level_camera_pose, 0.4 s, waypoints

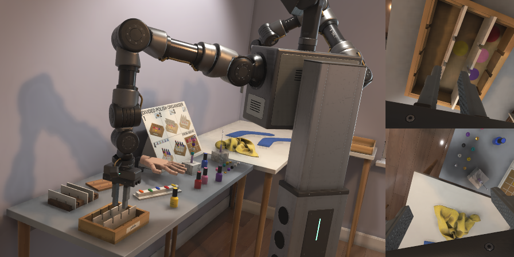R 320 241 1942, 0 100 0, -99 0 -10, 110. L -175 544 1202, 0 100 -1, -93 0 37, 24. Base. Camera 628, 2 23 97, 99 -10 0
R580560736500600500401500490110 L456636551500600499407500537024 B500500500

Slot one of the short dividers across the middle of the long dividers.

L445631564500600499400500494024
